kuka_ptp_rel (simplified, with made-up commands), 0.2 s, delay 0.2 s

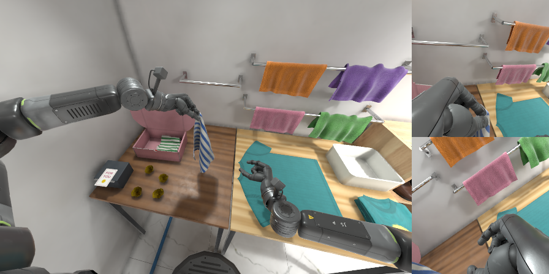R joints 48 52 -91 127 -30 -65 172, 444 -101 951, 59 73 -34, 78 -63 0, 23, tips 15 21 124, 15 73 126, 6 44 74, -10 40 66, -21 39 60. L joints 103 56 -99 108 92 -32 66, 509 103 1133, -5 -73 -68, -100 7 0, 0, tips 13 -41 125, 17 -52 126, 6 -45 63, -10 -43 56, -22 -41 51. Torso joints 338. Base. Head 8 42. Camera 81 12 1435, 72 10 -68, 14 -99 0

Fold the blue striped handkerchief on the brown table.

R: GRIP(22.6)
